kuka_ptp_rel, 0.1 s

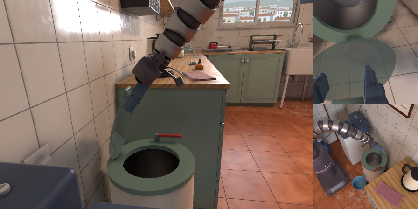R joints -56 16 -1 20 45 9 -68, 331 671 829, -1 57 -82, -100 -1 1, 75. Torso joints 74. Camera -290 470 1048, 94 16 -31, 15 -99 -3

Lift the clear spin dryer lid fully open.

PTP_REL {A1 0.89, A2 0.43, A3 -1.30, A4 -0.82, A5 -0.57, A6 0.46, A7 2.91}
